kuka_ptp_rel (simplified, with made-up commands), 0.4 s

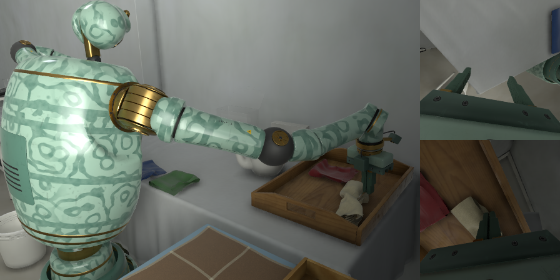R joints 71 48 -22 44 83 -111 30, 596 -598 43, 14 -3 -99, -26 -97 -1, 2. L joints 20 113 -13 132 125 -81 15, 369 392 134, 1 0 -100, -71 -71 0, 81. Torso joints 197. Base. Camera -332 -884 495, 68 66 -31, 69 -72 -5

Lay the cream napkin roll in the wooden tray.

R: PTP_REL {A1 -4.91, A2 2.62, A3 1.62, A4 6.74, A5 3.03, A6 -1.05, A7 3.37}
R: GRIP(4.4)
